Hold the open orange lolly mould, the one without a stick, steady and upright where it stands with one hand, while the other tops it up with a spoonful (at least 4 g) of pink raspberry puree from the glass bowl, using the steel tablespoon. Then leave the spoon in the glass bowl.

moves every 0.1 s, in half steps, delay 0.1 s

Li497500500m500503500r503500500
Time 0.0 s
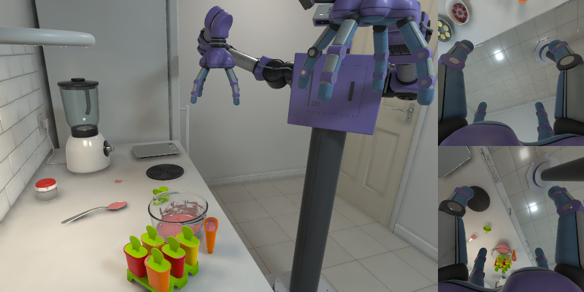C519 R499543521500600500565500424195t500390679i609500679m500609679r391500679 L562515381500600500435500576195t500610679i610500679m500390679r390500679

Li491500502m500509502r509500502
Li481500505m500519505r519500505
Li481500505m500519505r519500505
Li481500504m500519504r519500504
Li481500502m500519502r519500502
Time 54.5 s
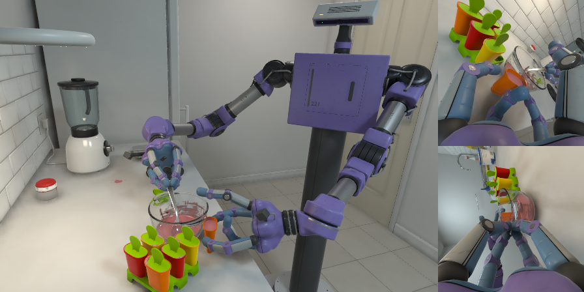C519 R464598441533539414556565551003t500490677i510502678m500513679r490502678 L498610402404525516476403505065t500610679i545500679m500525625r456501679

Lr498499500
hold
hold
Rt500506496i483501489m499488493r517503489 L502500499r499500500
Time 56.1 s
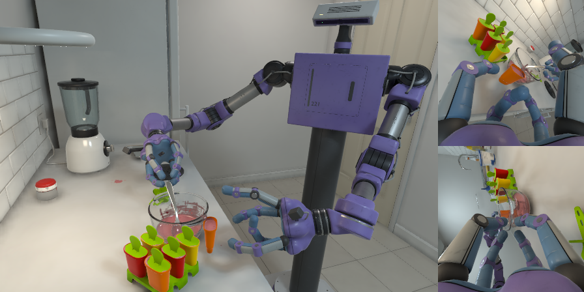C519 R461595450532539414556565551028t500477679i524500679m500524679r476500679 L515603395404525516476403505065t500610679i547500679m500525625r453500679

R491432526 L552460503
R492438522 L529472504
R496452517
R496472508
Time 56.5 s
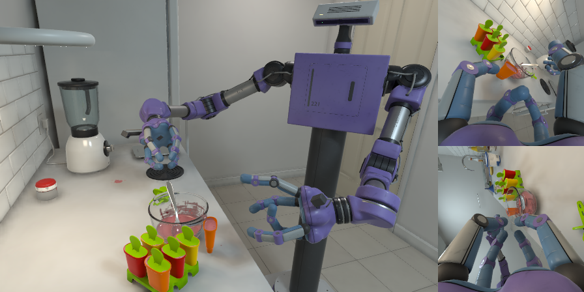C519 R459583455532539414556565551028t500477679i524500679m500524679r476500679 L524597395404525516475403505065t500610679i547500679m500525625r453500679

hold
L500500500
hold
hold
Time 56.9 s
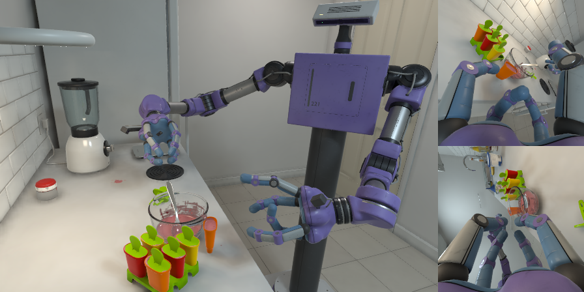C519 R459580455533539414556565551028t500477679i524500679m500524679r476500679 L524597395404525516476403505065t500610679i547500679m500525625r453500679

hold
hold
hold
hold
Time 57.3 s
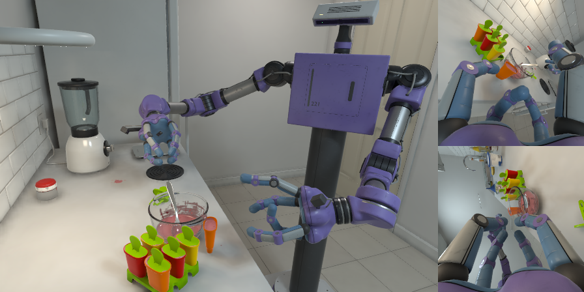C519 R459580455533539414556565551028t500477679i524500679m500524679r476500679 L524597395404525516476403505065t500610679i547500679m500525625r453500679

hold
hold
hold
hold
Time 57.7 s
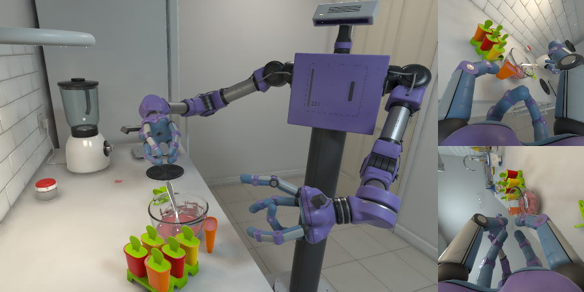C519 R459580455533539414556565551028t500477679i524500679m500524679r476500679 L524597395404525516476403505065t500610679i547500679m500525625r453500679

hold
hold
hold
hold
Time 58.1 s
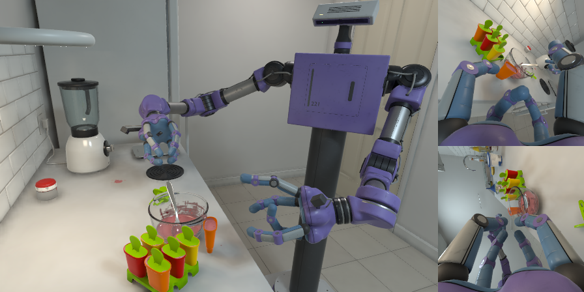C519 R459580455533539414556565551028t500477679i524500679m500524679r476500679 L524597395404525516476403505065t500610679i547500679m500525625r453500679

done
